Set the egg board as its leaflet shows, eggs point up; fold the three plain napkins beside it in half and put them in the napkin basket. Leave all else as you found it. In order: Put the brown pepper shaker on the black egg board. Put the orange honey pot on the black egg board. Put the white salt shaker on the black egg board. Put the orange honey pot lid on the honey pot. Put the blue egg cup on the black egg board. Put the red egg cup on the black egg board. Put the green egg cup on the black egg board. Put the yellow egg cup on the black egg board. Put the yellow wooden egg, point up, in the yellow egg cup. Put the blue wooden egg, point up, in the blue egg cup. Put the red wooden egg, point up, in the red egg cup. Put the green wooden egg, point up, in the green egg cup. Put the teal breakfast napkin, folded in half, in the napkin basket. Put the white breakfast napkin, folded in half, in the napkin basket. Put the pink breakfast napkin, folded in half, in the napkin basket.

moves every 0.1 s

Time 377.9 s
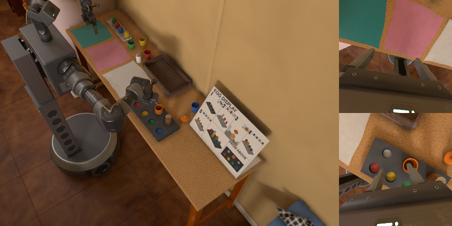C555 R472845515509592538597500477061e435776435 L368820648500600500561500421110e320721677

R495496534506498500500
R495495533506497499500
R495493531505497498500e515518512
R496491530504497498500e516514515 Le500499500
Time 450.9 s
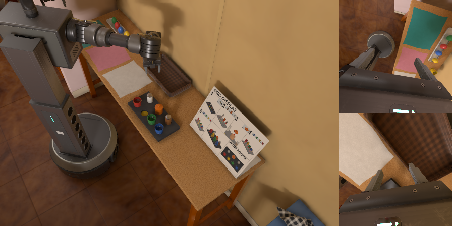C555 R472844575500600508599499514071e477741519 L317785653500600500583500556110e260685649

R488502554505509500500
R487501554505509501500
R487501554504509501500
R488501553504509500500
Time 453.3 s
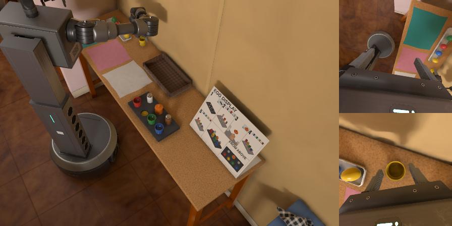C555 R450860669514594531591500459071e470774598 L317786653500600500583500556110e260685649

R501515502
R500508502
R500504500
hold
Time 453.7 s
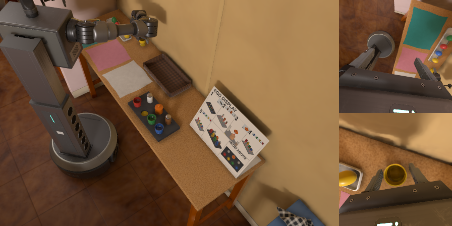C555 R450865670514594531591500459071e469776598 L317786653500600500583500556110e260685649

R500500500500501500500
R500499500
R500499500
hold
hold
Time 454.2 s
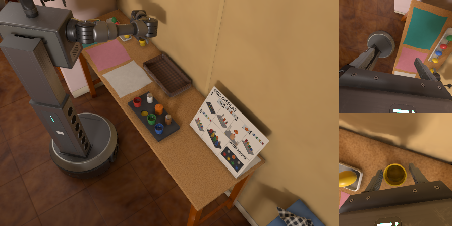C555 R450864670514594531591500458071e469776599 L317786653500600500583500556110e260685649

hold
hold
R500500500500500500497
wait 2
R500500500500500500497
R500500500500500500497
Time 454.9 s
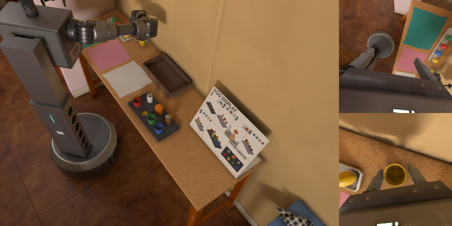C555 R451865670514594531591500458067e469776599 L317786653500600500583500556110e260685649

R500500500500500500497
R500500500500500500497
R500499500500500500497
R499499500500500500497
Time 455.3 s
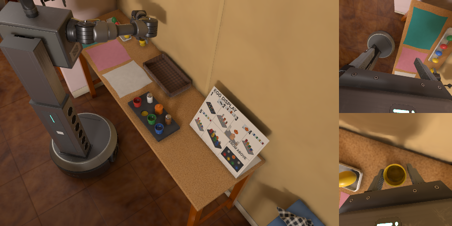C555 R451865670514594531591500458061e469776599 L317786653500600500583500556110e260685649

R499500500500500500497
R500500500500500500497
R500500500500500500497
R500499500500500500497
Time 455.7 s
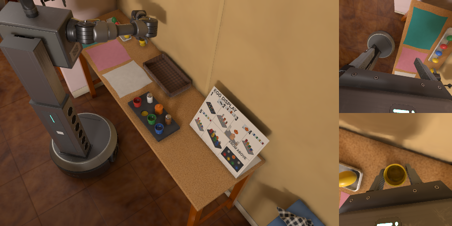C555 R450865670514594531591500458055e469776599 L317786653500600500583500556110e260685649

R500500499500500500497
R500500499501500500497
R500500500
R500500500500500500497
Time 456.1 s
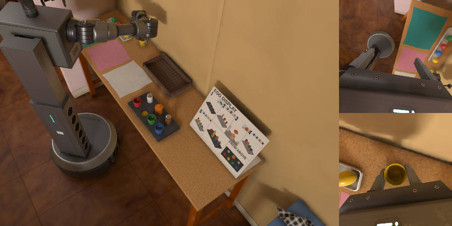C555 R450864670514594531591500458051e469776598 L316786653500600500583500556110e260685649

hold
hold
hold
R500495500
R500487499
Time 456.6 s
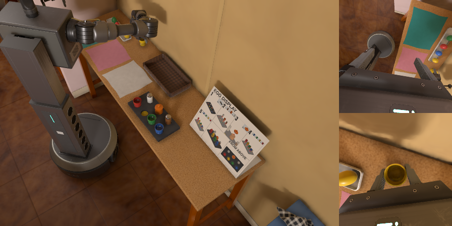C555 R450863670514594531591500458051e469776598 L317786653500600500583500556110e260685649

R499475498
R499466495
R501464488500499500500
R503468478
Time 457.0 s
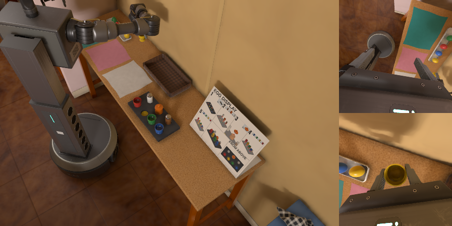C555 R451849666514594532591500459051e473770595 L316786653500600500583500556110e260685649

R507479466500498500500
R510489455500497500500
R512496450500497500500e517488454
R512498448499497500500
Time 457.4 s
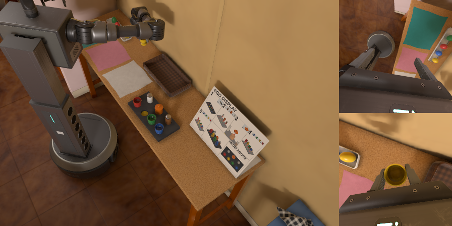C555 R455845647513594532593500463051e480765580 L317785653500600500583500556110e260685649

R511498448499497500500
R511498449500496500500
R511497448500496500500
R511498448500497500500
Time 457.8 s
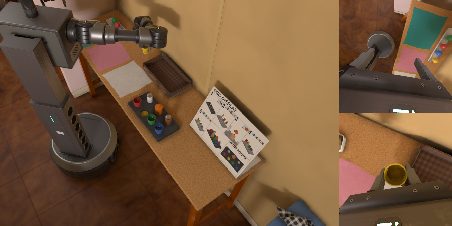C555 R459844627512594533594500467051e484759557 L317786653500600500583500556110e260685649

R511498449500497500500
R511498449500497500500
R510497448500497500500
R510497447500497500500
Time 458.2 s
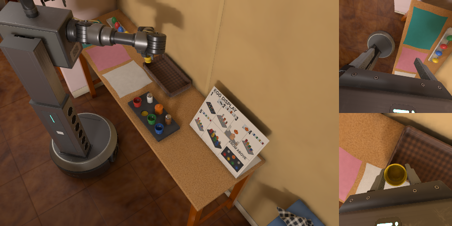C555 R465843602510594533596499472051e482749533 L317786653500600500583500556110e260685649

R509497448e483474449
R509497448500498501500e479476450
R509498449500497501500e476477453
R510498447
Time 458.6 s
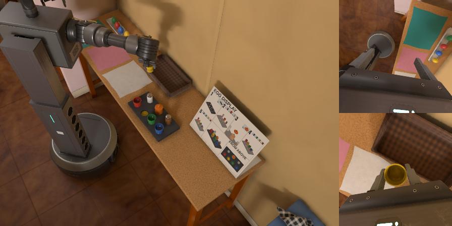C555 R469842580508594534597500475051e474738512 L317786653500600500583500556110e260685649

R510497447500498500500
R509497448500497500500
R505498447499497500500e470484465
R500499448499498500500
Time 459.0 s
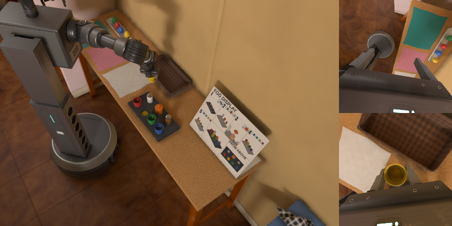C555 R472841558507594533598500479051e461729495 L317785653500600500583500557110e260685649

R495499449500498500500
R491499448500497500500
R488499449500497500500
R487500449500497500500
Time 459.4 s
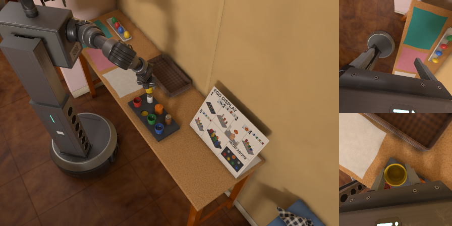C555 R468841535506594534598500483051e447724483 L317786653500600500583500556110e261685649

R487501449500497500500e477485489
R488501450e488481500
R490504455499498500500e492488499
R491509462499498500500e491502493
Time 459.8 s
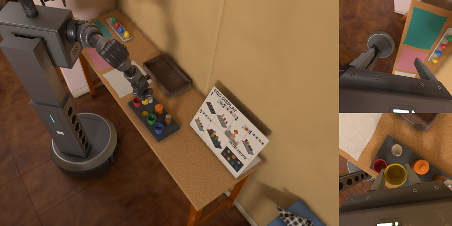C555 R464842515505594534599500486051e440718480 L317785653500600500583500557110e260685649

R494518475
R497524486
R500524493
R501520497
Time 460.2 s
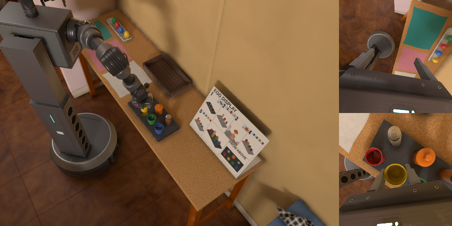C555 R462851509505594534599500487051e439726477 L317785653500600500583500556110e260685649

R500514499
R499508499
R499503499
hold
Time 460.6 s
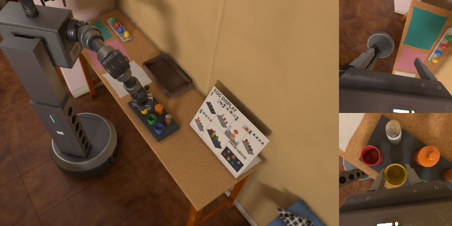C555 R462855509505594534599500487051e440730476 L317785653500600500583500556110e260685649

R500500500500499500500
hold
hold
hold
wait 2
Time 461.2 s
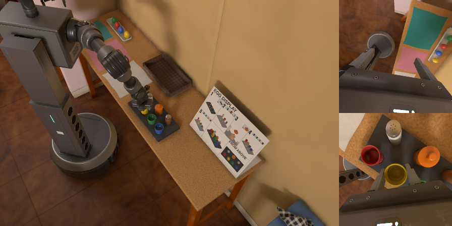C555 R462855509504594534599500488051e440730476 L317785653500600500583500556110e261685649

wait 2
R500501500
R499502500
R499504499
R499504499
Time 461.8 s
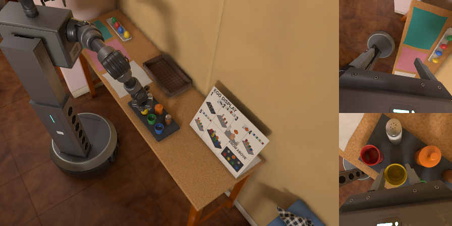C555 R462856509504594534599500487051e440731476 L317785653500600500583500556110e261685649

R499505500
R499505500
R500505500
R500505500e496507496
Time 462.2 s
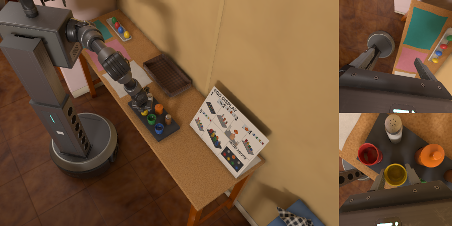C555 R462858509504594534599500487051e441733476 L317785653500600500583500556110e261685649

R500505500
R500505500
R500505500e497508497
R500505500e494508495
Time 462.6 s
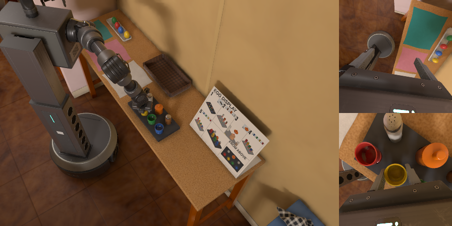C555 R462861509504594534599500488051e439736474 L317786653500600500583500556110e260685649

R500504500e495507496
R500500500e500500500
Re503498502
R500500500
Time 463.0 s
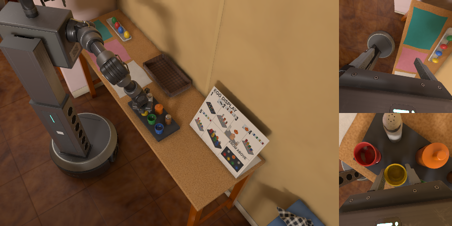C555 R462861509504594534599500488051e439737474 L316786653500600500583500556110e260685649

hold
hold
hold
R499500500500500500513
hold
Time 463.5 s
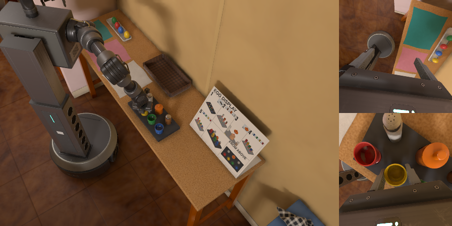C555 R462861509504594534599500487051e439737474 L317786653500600500583500556110e260685649

hold
hold
hold
hold
R500494500
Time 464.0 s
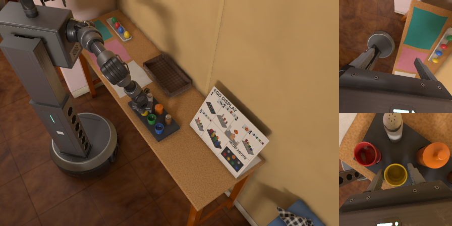C555 R462861509504594534599500488064e439737474 L317785653500600500583500556110e260685649

R500487500
R500476500
R500467502500500500497
R501465510
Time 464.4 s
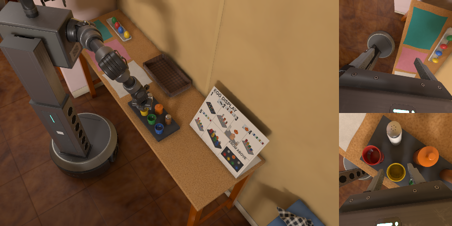C555 R462852509504594534599500487062e437728475 L317785653500600500583500556110e261685649

R504470520499498500500
R507481533498497500500
R510492543497496500500
R512498549496495500500
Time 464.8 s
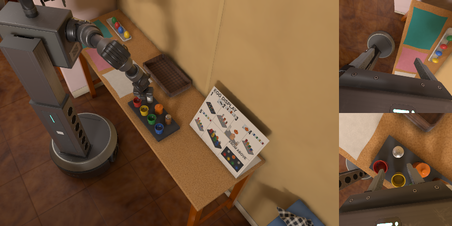C555 R465843522503595531600500491061e443720482 L316786653500600500583500556110e261685649

R512499551496495500500
R511499551496495500500
R510499551496495500500
R509499550496495500500e531510532
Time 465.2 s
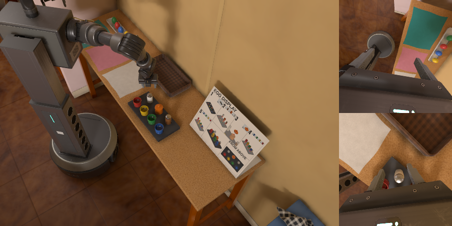C555 R470843543501597525600499499061e459721496 L317785653500600500583500556110e261685649

R508499550497495500500
R504499550497495500500
R498499550496494500500
R492500549496493500500
